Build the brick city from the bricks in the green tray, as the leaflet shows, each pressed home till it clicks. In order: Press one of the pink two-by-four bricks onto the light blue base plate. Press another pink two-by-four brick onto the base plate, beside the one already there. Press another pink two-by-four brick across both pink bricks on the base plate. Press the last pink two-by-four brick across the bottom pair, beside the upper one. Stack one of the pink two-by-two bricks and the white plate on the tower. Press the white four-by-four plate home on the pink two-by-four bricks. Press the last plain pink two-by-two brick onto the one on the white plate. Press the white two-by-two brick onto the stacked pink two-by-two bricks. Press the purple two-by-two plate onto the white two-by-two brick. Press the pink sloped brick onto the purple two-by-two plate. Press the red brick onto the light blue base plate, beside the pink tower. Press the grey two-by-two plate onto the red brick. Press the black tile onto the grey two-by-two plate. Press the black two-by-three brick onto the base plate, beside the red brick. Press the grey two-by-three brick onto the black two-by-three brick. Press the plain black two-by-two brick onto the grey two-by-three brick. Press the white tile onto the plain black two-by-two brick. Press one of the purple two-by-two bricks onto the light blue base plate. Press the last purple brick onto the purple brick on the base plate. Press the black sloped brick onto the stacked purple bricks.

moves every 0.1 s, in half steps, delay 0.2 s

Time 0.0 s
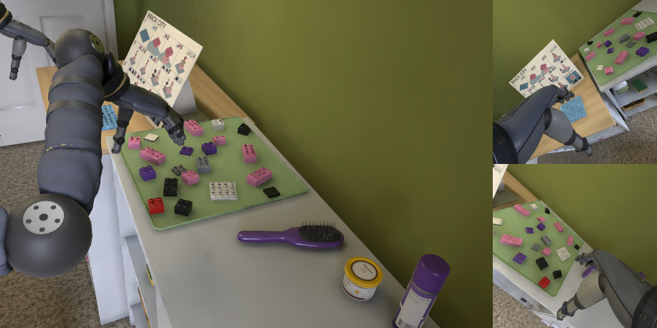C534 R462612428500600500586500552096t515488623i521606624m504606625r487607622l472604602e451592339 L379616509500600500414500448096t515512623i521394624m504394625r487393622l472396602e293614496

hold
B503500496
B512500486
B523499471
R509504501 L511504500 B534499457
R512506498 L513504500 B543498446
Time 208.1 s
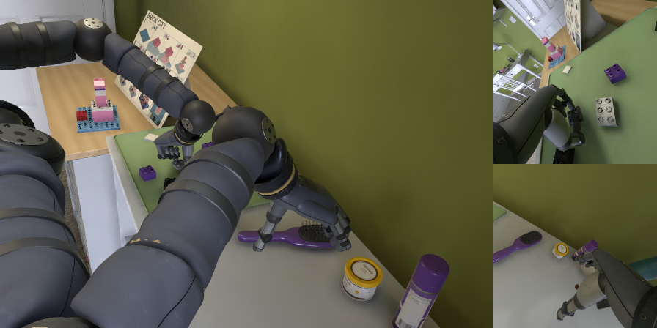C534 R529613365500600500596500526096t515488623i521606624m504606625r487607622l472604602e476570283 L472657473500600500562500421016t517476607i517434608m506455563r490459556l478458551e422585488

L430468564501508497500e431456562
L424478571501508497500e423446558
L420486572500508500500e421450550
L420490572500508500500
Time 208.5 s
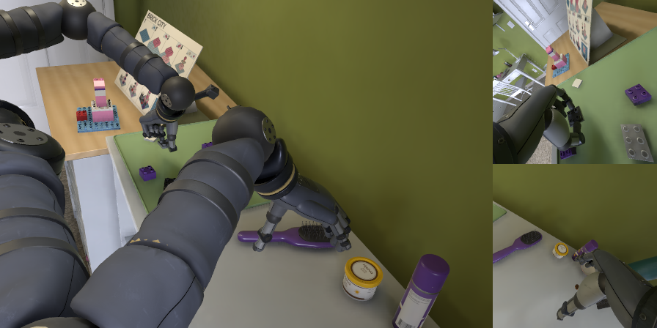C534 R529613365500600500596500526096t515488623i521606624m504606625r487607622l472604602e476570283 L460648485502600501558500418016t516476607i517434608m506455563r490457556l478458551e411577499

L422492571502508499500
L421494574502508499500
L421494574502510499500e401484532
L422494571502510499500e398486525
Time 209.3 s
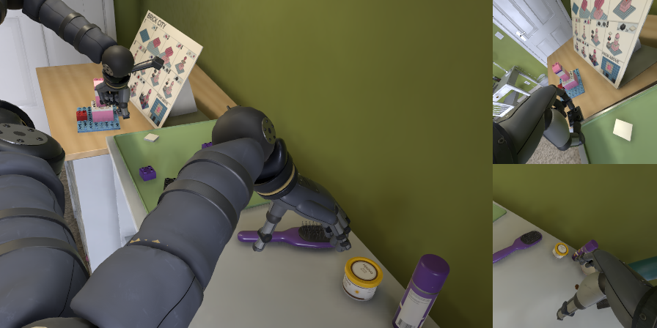C534 R529613365500600501596500526096t515488623i521606624m504606625r487607622l472604602e476569283 L424645518504600502546500411016t516476607i517434608m506455563r490457556l478458551e363568517

L422492571501508497500
L422492571501510497500
L422494573502510499500
L422496571502508499500
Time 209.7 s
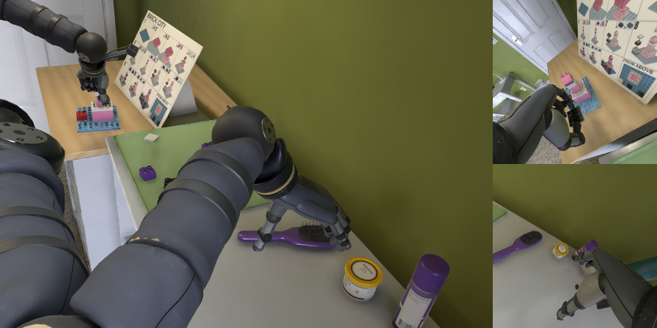C534 R529613365500600500596500526096t515488623i521606624m504606625r487607622l472604602e476569283 L409643532506600502540500409016t516476607i517434608m506455563r490457556l478458551e344570516

L422502571501508497500
L424512571501508497500
L437538559502506499500
L454564543502504499500
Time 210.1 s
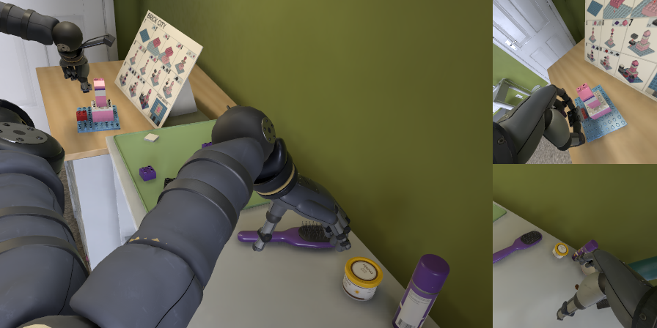C534 R529613365500600500596500526096t515488623i521606624m504606625r487607622l472604602e476569283 L391644550507600502533500406016t516476607i517434608m506455563r490457556l478458551e319576507

L476580522
Re500500500 L494584507e514520508
L502572499
L501552497
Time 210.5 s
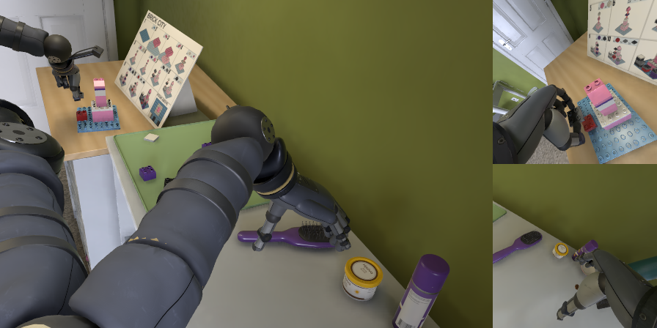C534 R529613365500600500596500526096t515488623i521606624m504606625r487607622l472604602e476569283 L384660556507600502531500405016t516476607i517434608m506455563r490457556l478458551e317581507

L500526500
hold
hold
hold
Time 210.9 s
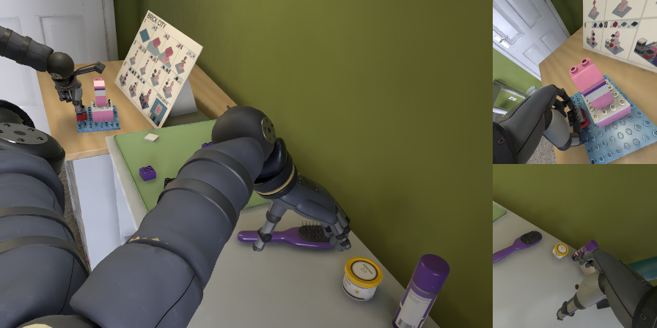C534 R529613365500600500596500526096t515488623i521606624m504606625r487607622l472604602e476569283 L384667556508600503532500405016t516476607i517434608m506455563r490457556l478458551e320582508

L501506497
L503510497
L502510499
L501506502
L498504501500496500500
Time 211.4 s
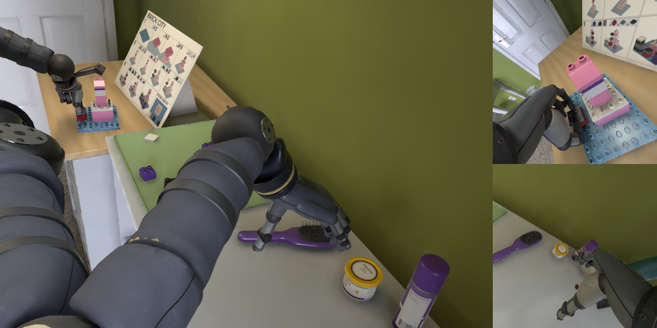C534 R529613365500600500596500526096t515488623i521606624m504606625r487607622l472604602e476569283 L385668555508600503532500405016t516476607i517434608m506455563r490457556l478458551e320583508

L497502499
L499502498
L501502497500504500500
L504502499500506500500
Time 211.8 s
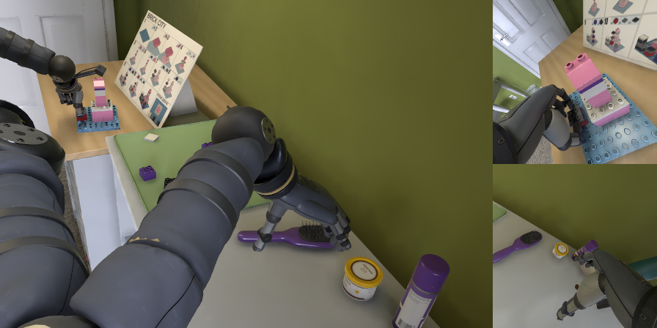C534 R529613365500600500596500526096t515488623i521606624m504606625r487607622l472604602e476569283 L385669555508600503533500406016t517476607i517434608m506455563r490457556l478458551e321583509

L503502501500506500500
L501502504500502500500
L498502505500496500500
L496502501500494500500
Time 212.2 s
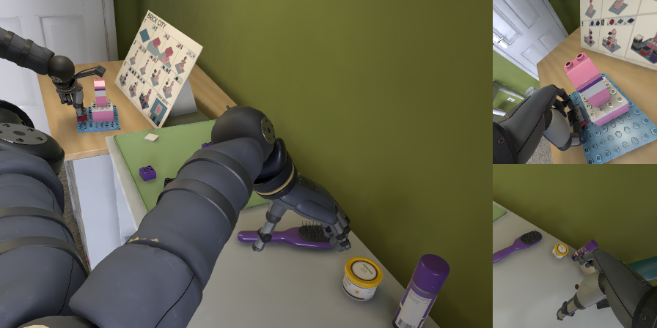C534 R529613365500600500596500526096t515488623i521606624m504606625r487607622l472604602e476569283 L385669555508600503530500405016t517476607i517434608m506455563r490457556l478458551e321583509

L496502500500494500500
L497502497500498500500
L500502496500504500500
L503502497498506501500
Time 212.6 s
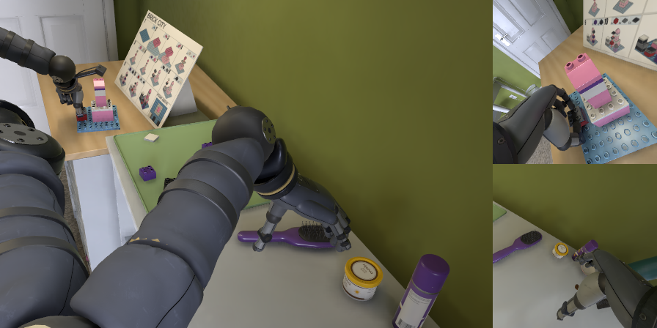C534 R529613365500600500596500526096t515488623i521606624m504606625r487607622l472604602e476569283 L385669556508600503534500406016t516476607i517434608m506455563r490457556l478458551e321583509

L503502501498506501500t499498499i501506497
L503502501500504500500t499499499i500502499
Lt500501500i500499500
Lt500503500i500498500
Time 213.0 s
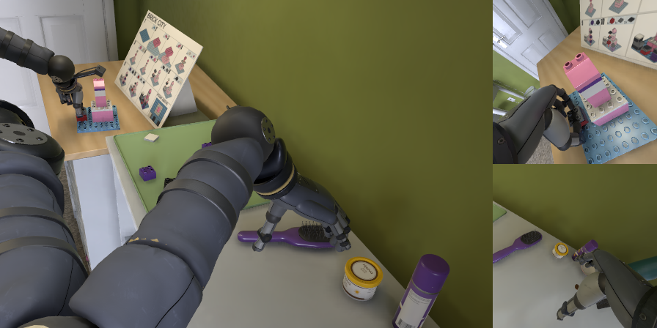C534 R529613365500600500596500526096t515488623i521606624m504606625r487607622l472604602e476569283 L385669555507600502530500405016t517476607i517434608m506455563r490457556l478458551e321583509

Lt500504500i500497500
Lt499505501i500496500
Lt499503500i499494500m500501505r500502504l501502502
Lt500500499i499496500m500501506r500501504l500502505
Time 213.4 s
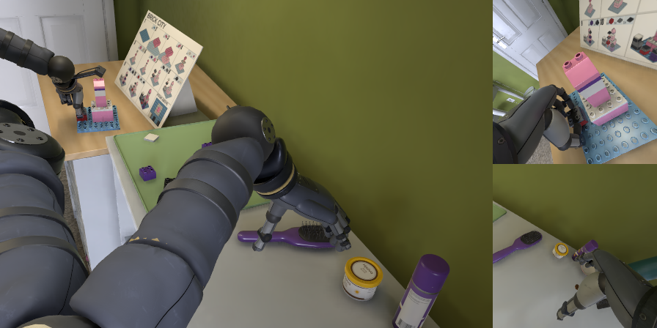C534 R529613365500600500596500526096t515488623i521606624m504606625r487607622l472604602e476569283 L385669555507600502530500405022t516480607i517430608m506455563r490457556l478458551e321583509

L500498500m500500506r500502507l500501504
L500486500496498508500i500500499m500500506l500501503
L501474497495498515500m500500505r500500504l500500502
L503480497496500512500m500501504r500500502
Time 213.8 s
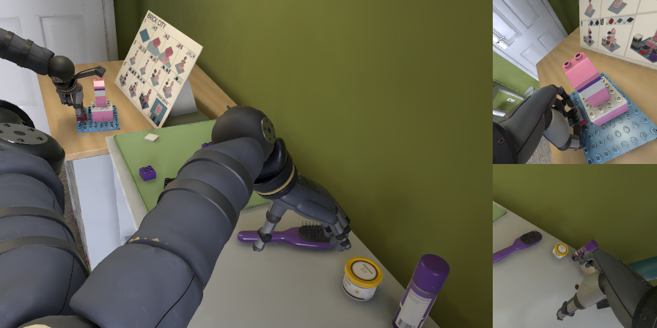C534 R529613365500600500596500526096t515488623i521606624m504606625r487607622l472604602e476569283 L385668555505600501530500405024t516480606i516426608m506456570r490459562l478460555e321583509

Lr500500502l500500502
Lm500500501
L498500501t501496500i501504500r500500502l501501503
Lt501488500i501512500
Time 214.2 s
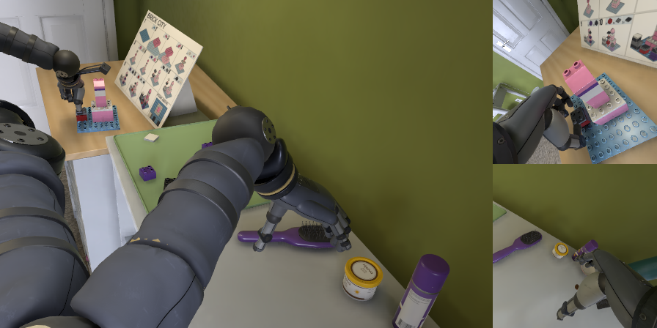C534 R529613365500600500596500526096t515488623i521606624m504606625r487607622l472604602e476569283 L385666555500600500530500405023t516480606i516427607m506457574r490459565l478460557e322582510

hold
Lt501491500i501505500
Lt500498500
Lt500506499i501502499m500500499r500500499l500499499
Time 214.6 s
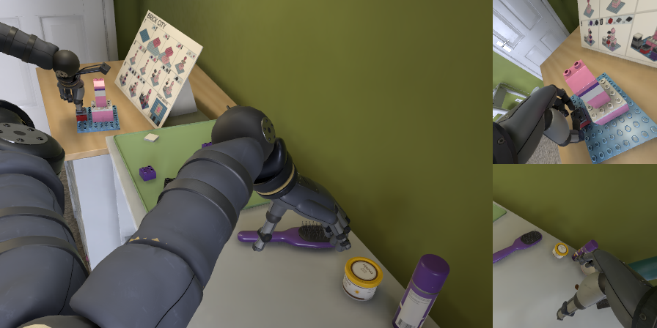C534 R529613365500600500596500526096t515488623i521606624m504606625r487607622l472604602e476569283 L385666555500600500530500405007t517468606i518437608m506456574r490459566l479461560e322582510

Lt500505500i500503500m500500501r500501500l500499500
Lt500499500
Lt500497501m500500501
Lt500496500
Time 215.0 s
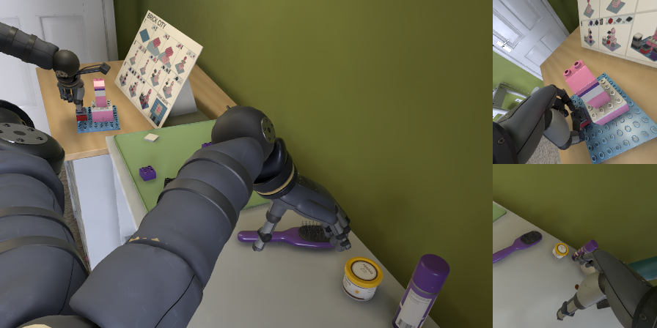C534 R529613365500600500596500526096t515488623i521606624m504606625r487607622l472604602e476569283 L385666555500600500530500405009t517472606i518439607m506456574r490460566l479460560e322582510

Lt500499499i500502499m500500499
Lt501497498i501504498m500500497r500499498l500500498
L500502500t500500499i500501500m499500500r500499500l500501500
L500510500t500498500i500502500m500500499r500500499l500500499
L500520500t499500501i499498501m500500502r500500501l500500501
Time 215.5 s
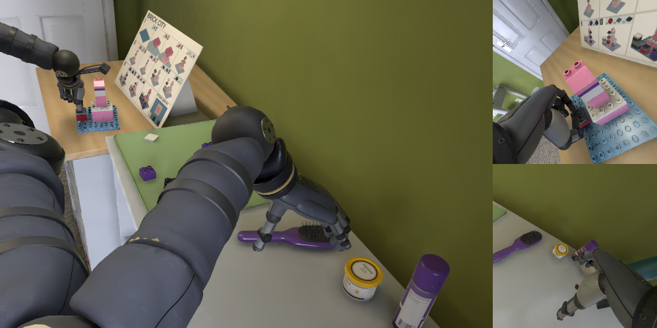C534 R529613365500600500596500526096t515488623i521606624m504606625r487607622l472604602e476569283 L385666555500600500530500405003t518467605i519441606m506456573r490460565l479460559e322582510

L500526500t500500501
L499526498i500497501
L497526499i499497503
L497522499498500501500
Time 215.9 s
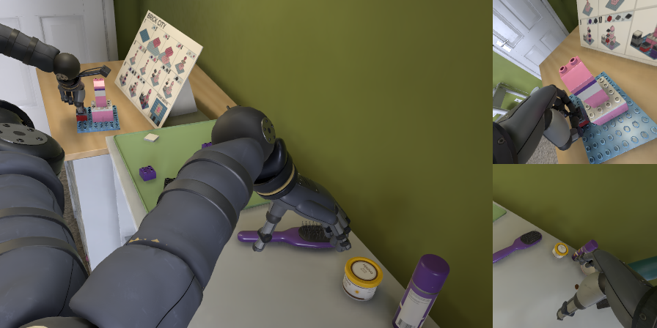C534 R529613365500600501596500526096t515488623i521606624m504606625r487607622l472604602e476569283 L385668555500600501530500405002t517466605i519441605m506457574r490460566l478461559e323583510

L497508499t500501502i499498503e501496502
L496494500t501498501i500500502m500500498r500500498l501500498e495492498
L491492499t500496499i500502500m500500497r500500497
L490496495i500503499m500500497l501500497
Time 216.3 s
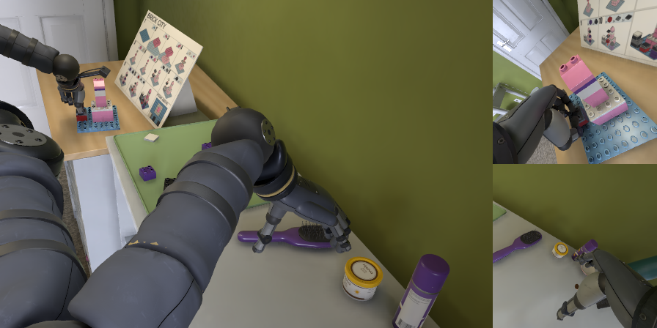C534 R529613365500600501596500526096t515488623i521606624m504606625r487607622l472604602e476569283 L385668555501600501530501405002t517466605i519441605m506457574r490460566l478461560e323582510

L494506496t500503501i500498501m500500502r500500502l500500501
L497516499t500504502m500500502r500500502
L500520500i499497502
L498524501t500504503i499497503m500500501
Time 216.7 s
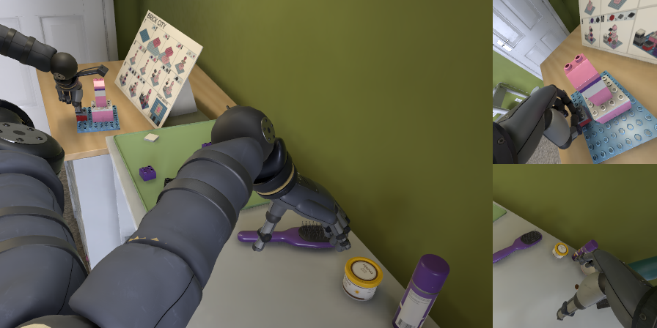C534 R529612365500600500596500526096t515488623i521606624m504606625r487607622l472604602e476569283 L383667554501600500530500405000t518463604i519442606m506457572r490460564l479461557e322582509

L498522501t501504503
L497520499t501504504i499497504
L497510499t501505504i499496504
L497500499
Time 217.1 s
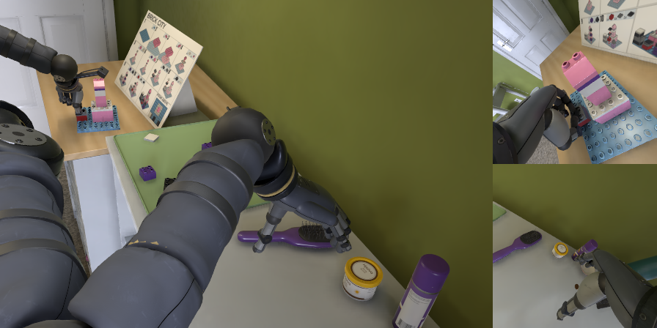C534 R529613364500600501596500526096t515488623i521606624m504606625r487607622l472604602e476569283 L384668554501600501530501405001t517465604i519441605m506457574r490460566l479461559e323582510

L498494501t501505504i499496504
L500492500t501504503i499496503
L504494500
L510500503t500499499i500499500
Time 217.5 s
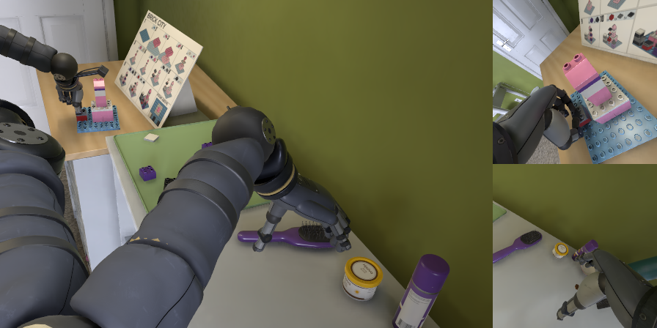C534 R529613365500600500596500526096t515488623i521606624m504606625r487607622l472604602e476569283 L384667554500600500530500405005t518468607i518439608m506457574r490460566l479461559e322582509

L508506504t499497498i500502498
L503508501
Li501503498
Lt500499499
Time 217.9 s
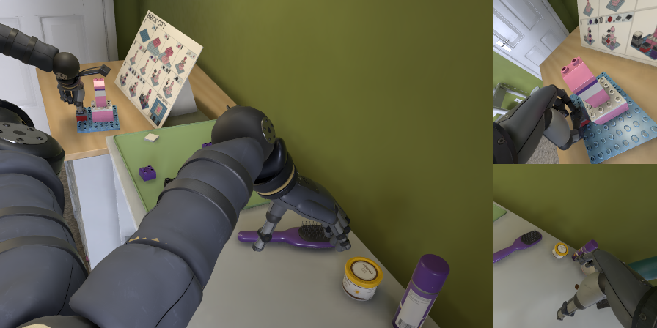C534 R529613365500600500596500526096t515488623i521606624m504606625r487607622l472604602e476569283 L385667555500600500530500405007t518469607i517437610m506457574r490460566l479461559e323582510

L500502500i501503498
Lt500500499
Li500502499
hold
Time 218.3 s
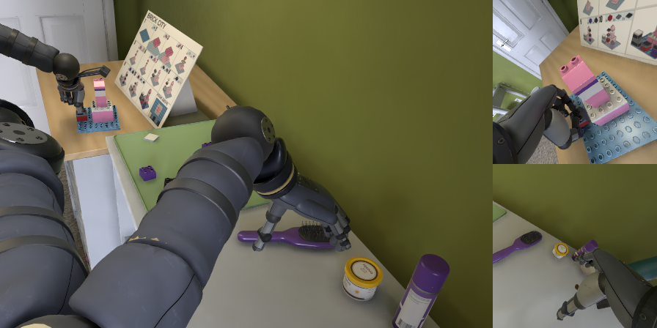C534 R529613365500600500596500526096t515488623i521606624m504606625r487607622l472604602e476569283 L385668555500600500531500405004t517466605i518439608m506457574r490460566l479461559e323582510

Lt500500501
L499488498
L499466498
L500438500
L500414500i500499500
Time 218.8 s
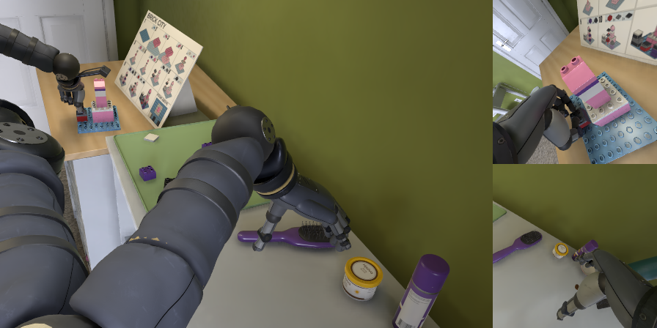C534 R529613365500600500596500526096t515488623i521606624m504606625r487607622l472604602e476569283 L385666555500600500530500405003t517467606i518440607m506457574r490460566l479461559e322582509

L509404495500502500500
L522408485500506500500
L543428472500512500500t500509501i499491500
L569456456499518503500t499514501i498485500
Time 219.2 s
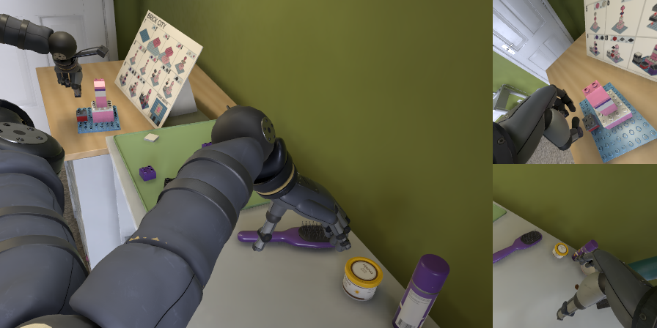C534 R529612365500600500596500526096t515488623i521606624m504606625r487607622l472604602e476569283 L385650554501600500530500405004t517467606i518439607m506457574r490460566l479461559e318580507

L586480445499522503500t499513501i498487500
L589494442500524500500t499509501
L589500442500526500500t499503499e560488525
L589504440500526500500e568482524
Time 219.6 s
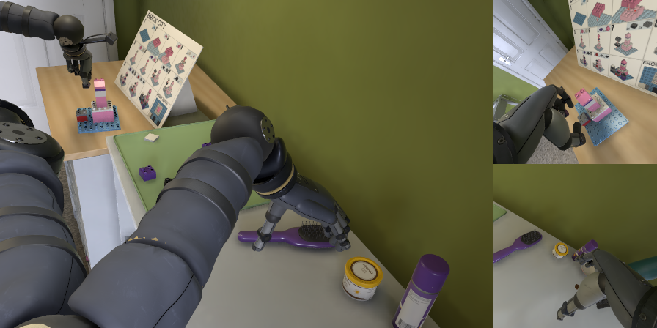C534 R529613365500600500596500526096t515488623i521606624m504606625r487607622l472604602e476569283 L401639544500600500516500401024t517479607i516425607m506457574r490460566l479461559e327577511

L589504440499524498500t500500499
L589504442499524498500
L589504442500524500500
L589504442500524500500e587494511
